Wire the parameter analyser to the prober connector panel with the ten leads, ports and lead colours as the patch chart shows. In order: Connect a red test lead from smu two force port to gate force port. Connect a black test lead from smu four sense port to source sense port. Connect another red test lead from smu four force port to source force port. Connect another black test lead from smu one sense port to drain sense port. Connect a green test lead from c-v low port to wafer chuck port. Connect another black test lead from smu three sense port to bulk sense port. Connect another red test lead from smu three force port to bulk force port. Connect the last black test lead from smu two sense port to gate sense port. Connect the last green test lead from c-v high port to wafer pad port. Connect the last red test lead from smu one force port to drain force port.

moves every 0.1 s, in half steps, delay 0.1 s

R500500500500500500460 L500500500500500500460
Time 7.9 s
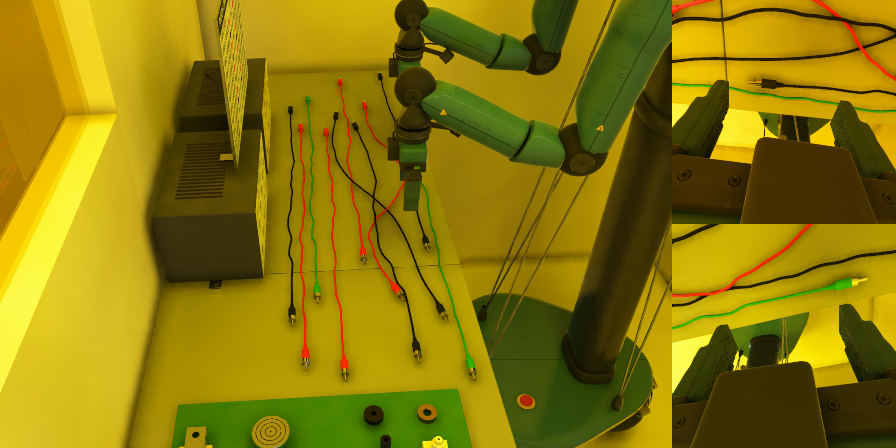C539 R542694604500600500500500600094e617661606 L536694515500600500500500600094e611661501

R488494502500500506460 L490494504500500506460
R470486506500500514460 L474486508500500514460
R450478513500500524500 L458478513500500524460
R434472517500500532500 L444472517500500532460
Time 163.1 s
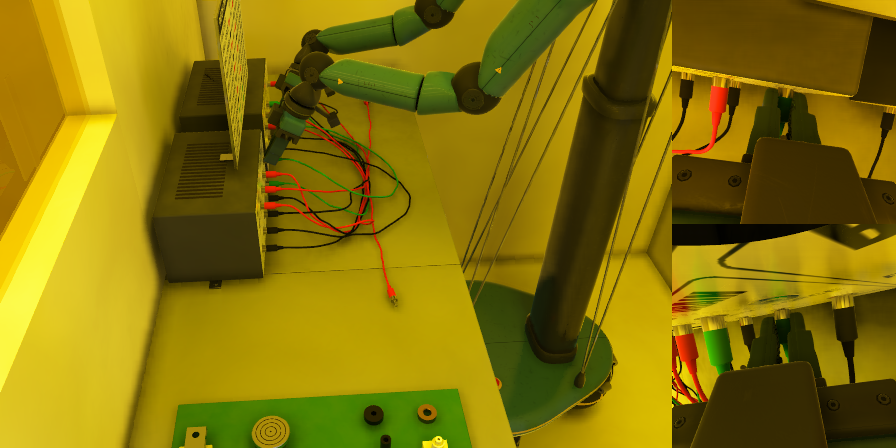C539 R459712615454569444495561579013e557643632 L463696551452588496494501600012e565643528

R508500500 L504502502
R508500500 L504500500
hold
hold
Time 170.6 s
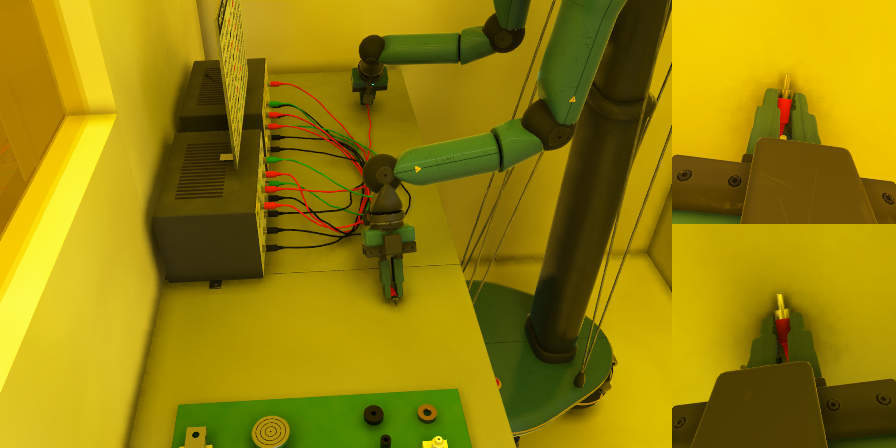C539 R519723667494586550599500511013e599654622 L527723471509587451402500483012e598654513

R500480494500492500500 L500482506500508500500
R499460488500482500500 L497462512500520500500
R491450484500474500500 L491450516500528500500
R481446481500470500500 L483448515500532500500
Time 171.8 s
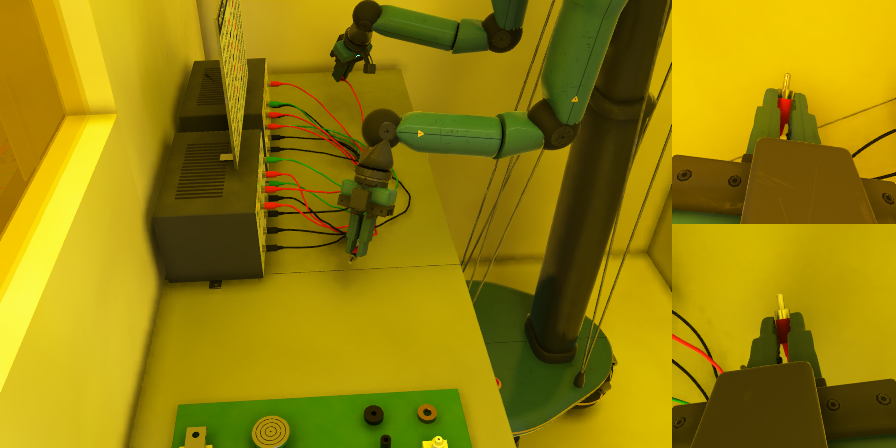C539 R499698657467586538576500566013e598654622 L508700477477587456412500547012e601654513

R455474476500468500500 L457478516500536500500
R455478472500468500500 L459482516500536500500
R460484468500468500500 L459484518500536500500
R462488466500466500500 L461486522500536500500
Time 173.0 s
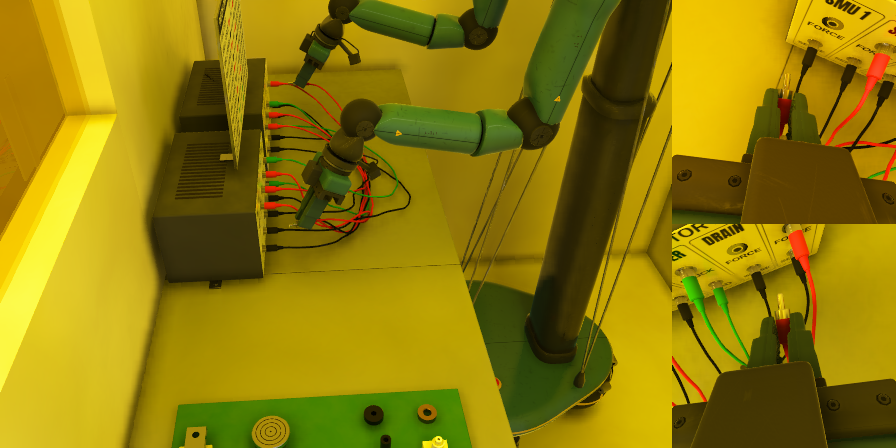C539 R474693633450586505509499600013e583653623 L483695493452587488476501597012e590653512

R455516478500476500500 L453508514502526500500
R460518492500488500500 L454508504500516500500
R476510499498494500500 L472504499500508500500
L492500500
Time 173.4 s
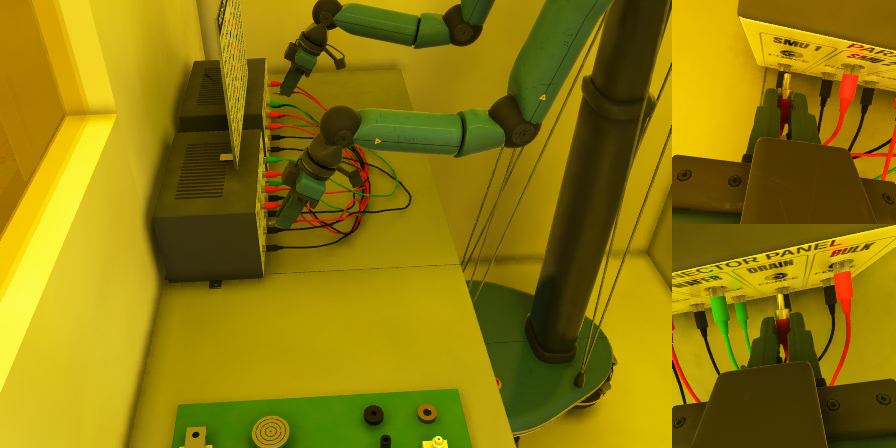C539 R465696629450587497494500600013e574650624 L473697495450587497493500600012e582651510

hold
L504496500
hold
hold
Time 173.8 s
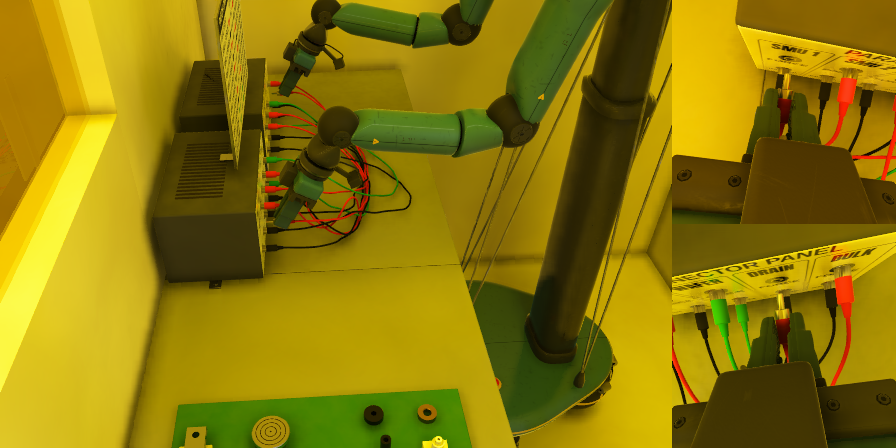C539 R465696629450587496493500600013e573650624 L473696495450587497494500600012e580650510

hold
R490502499 L490502499
R484502499 L484500499
R484500497 L482498499
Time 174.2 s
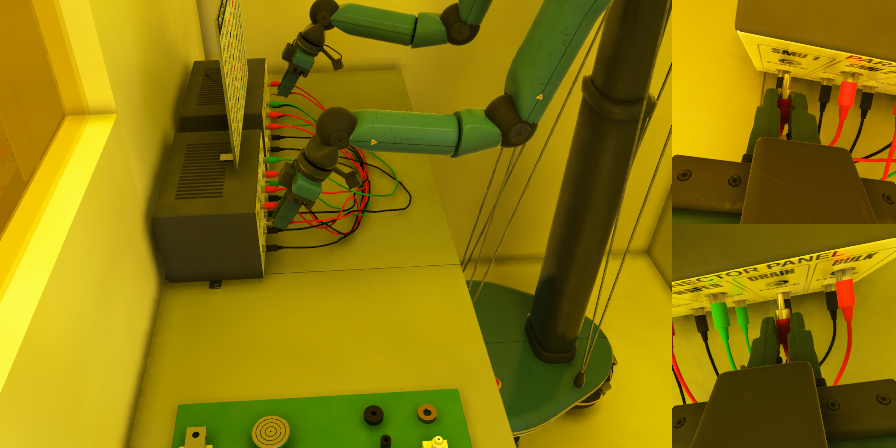C539 R463696629450587496493500600013e573650624 L471697495450587497494500600012e580650510

R484498497 L482498499
R480498499 L482500499
R474498499 L476500499
R470500498 L466500496
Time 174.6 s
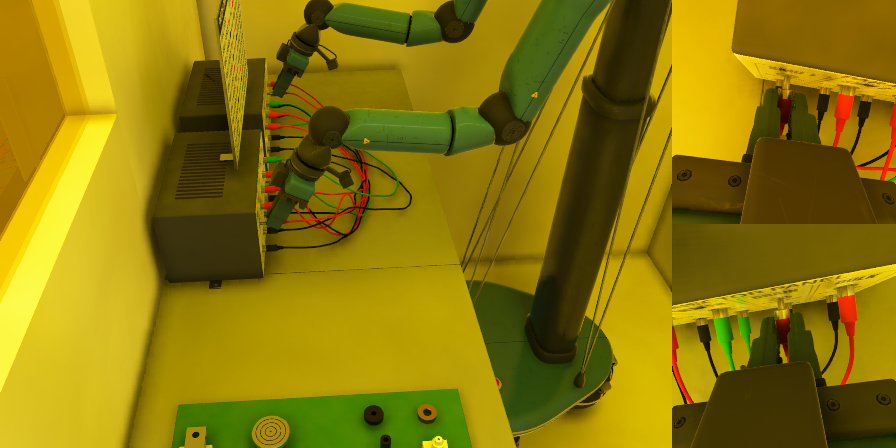C539 R460696629451587497493500600013e569649624 L469696495451587497493500600012e576649509

R466500498 L462500496
R470500498 L470502498
R478500499 L480502499
R492500500 L492502500
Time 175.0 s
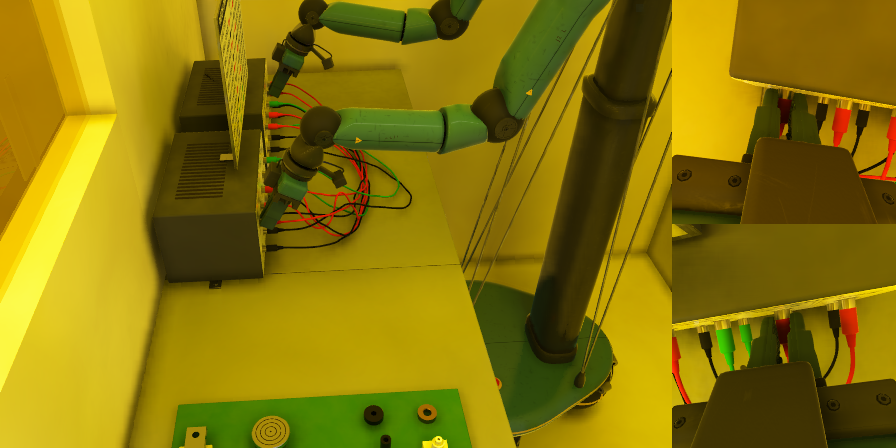C539 R458696629452587497493500600013e565647625 L466696495452587497494500600012e572647509

R504500500 L504502500
R506500500 L506500500
hold
hold
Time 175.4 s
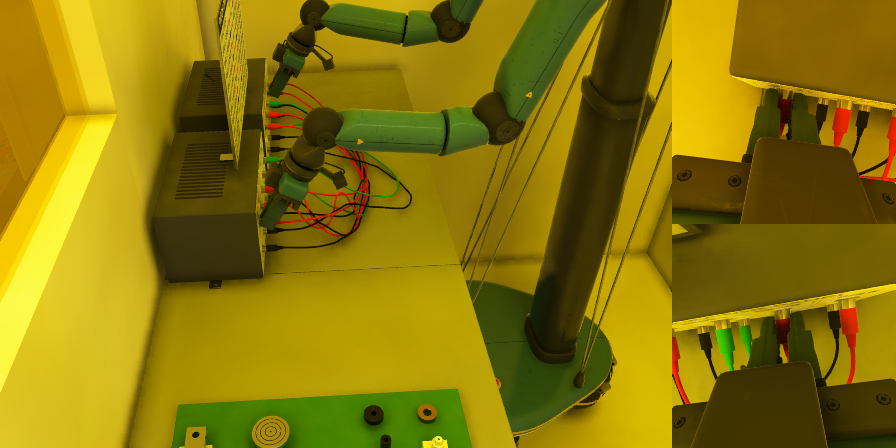C539 R458696629450587497493500600013e567648624 L466696495450587497494500600012e574648509

hold
hold
R500500500502500500512 L500500500500500500512
R498500500 L498500500
hold
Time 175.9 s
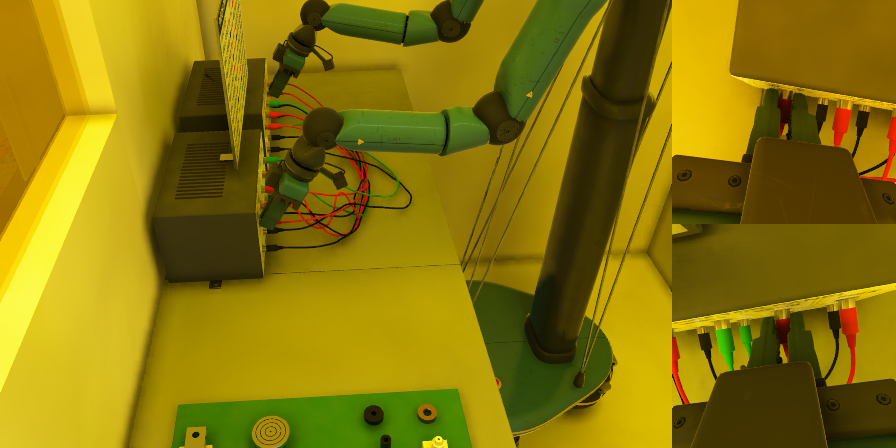C539 R458696629450586497493500600013e567648624 L466696495450587497494500600012e574648509

hold
hold
hold
hold
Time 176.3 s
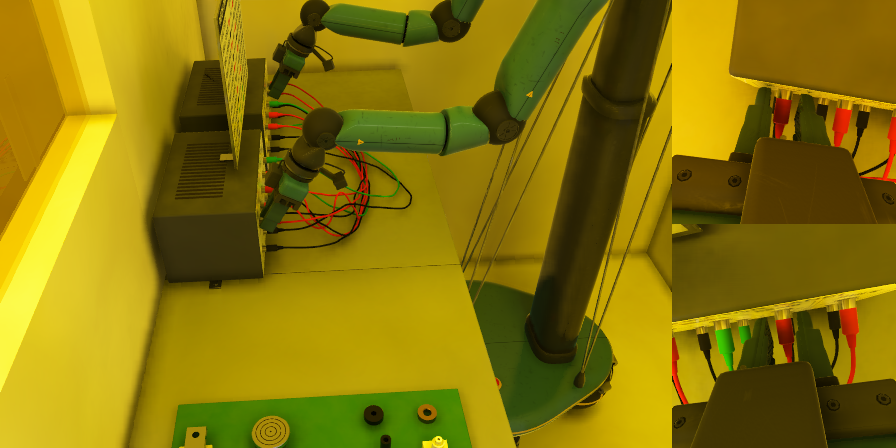C539 R458697629450586497493499600025e567648624 L466697495450587497494500600024e574648509

hold
hold
R508488500 L510488501
R520478501 L526474501
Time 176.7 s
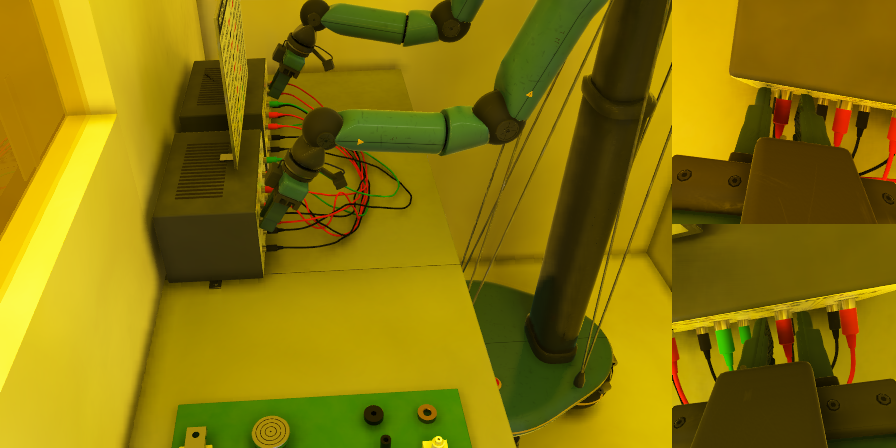C539 R458696629450586497493499600025e567648624 L466696495450587497494500600024e574648509

R540470502 L552466505
R558464501 L571460514
R566458493 L570454536
R565454481 L559450559
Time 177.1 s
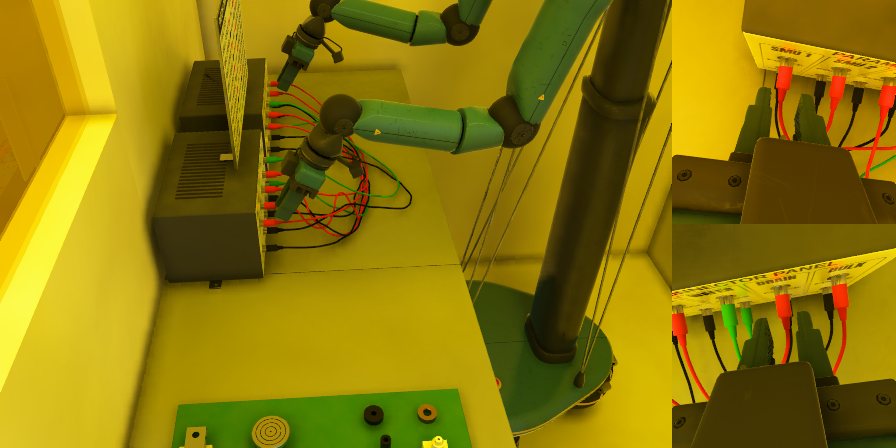C539 R466690629450586497493499600025e574651624 L476689496450587497493500600024e583651511

R558452469 L544450574
R548450458 L534452580
R542448454 L532452584
R542448454 L532454582
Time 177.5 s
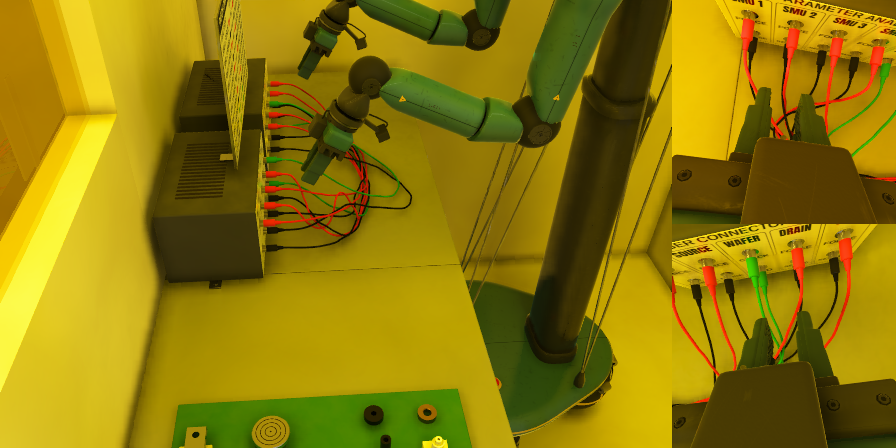C539 R478681624449586497493499600025e585653622 L486679509450586497493500600024e592653514

R538456460 L527460569
R530466469 L521470553
R517480483 L512482531
hold
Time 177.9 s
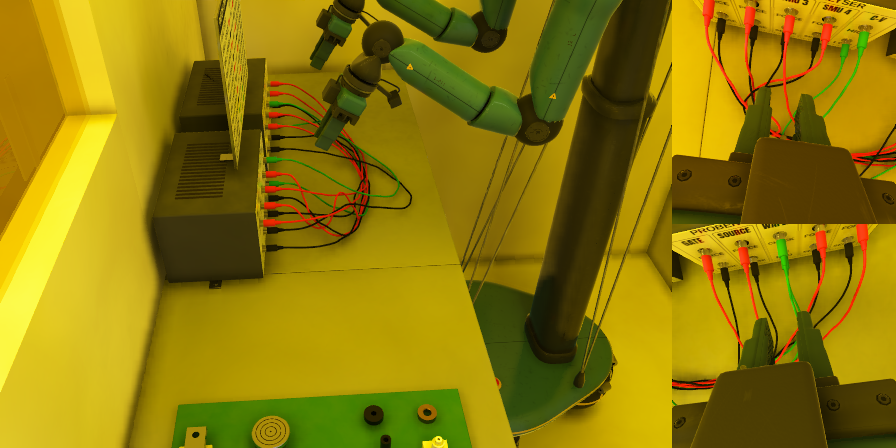C539 R487669614450586498494499600025e588653621 L493669526450586496493500600024e593653516

hold
hold
hold
hold
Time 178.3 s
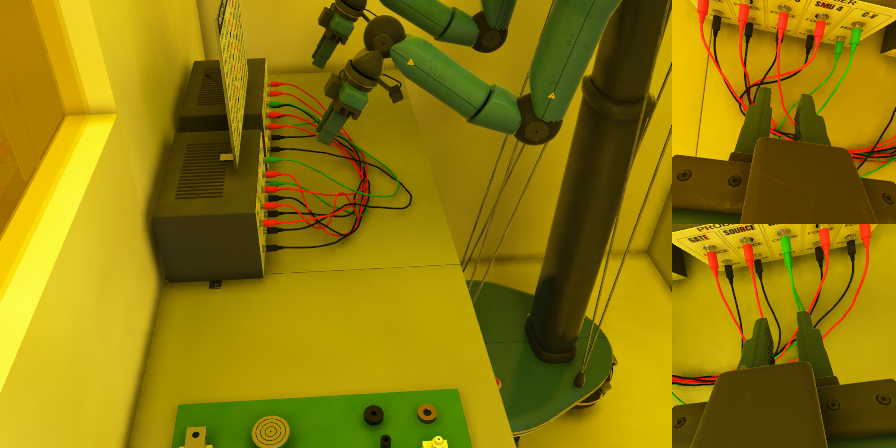C539 R488669614450586497493499600025e589653621 L493669527450587497493500600024e593653517

L502498502
hold
hold
hold
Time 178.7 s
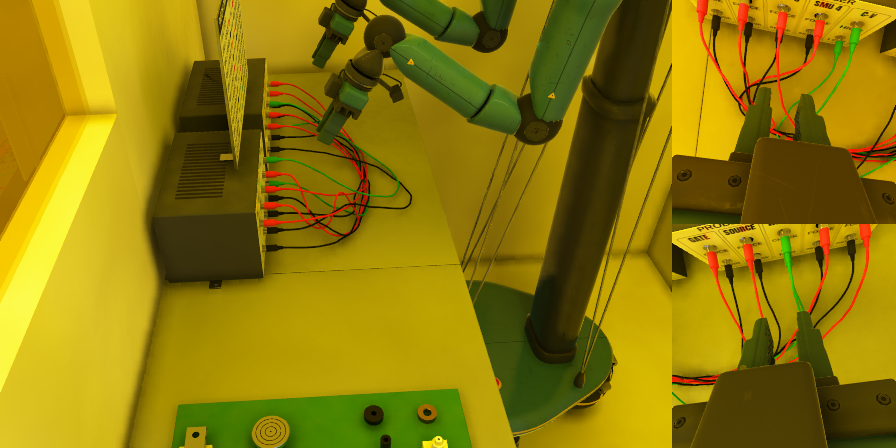C539 R488668614450586497493499600025e588653621 L493668528450587497494500600024e593653517

hold
hold
hold
hold
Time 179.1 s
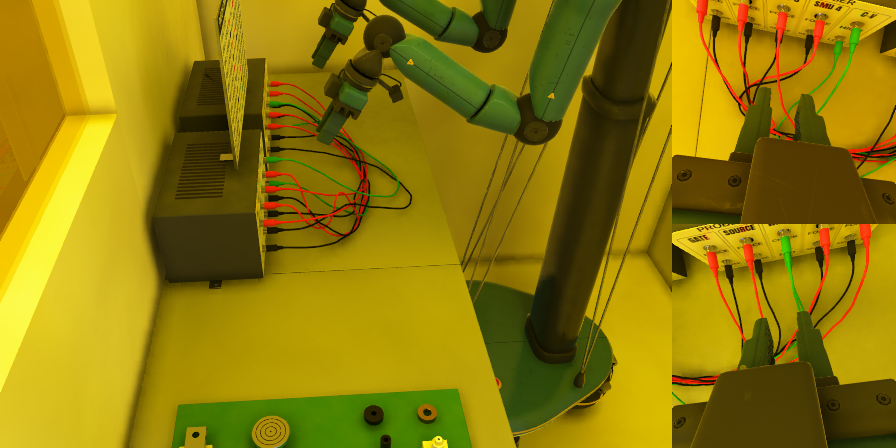C539 R488669614450586497493499600025e588653621 L493669528450587497494500600024e593653517

hold
hold
hold
hold
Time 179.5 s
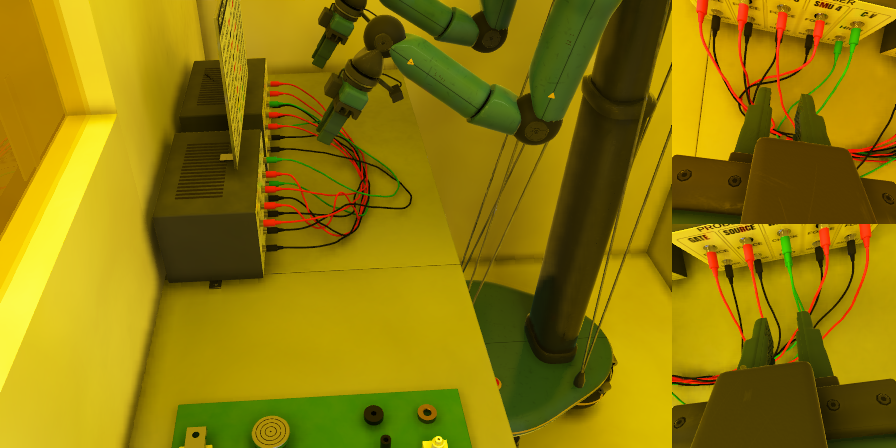C539 R488669614450586497493499600025e588653621 L493668528450587497494500600024e593653517

done
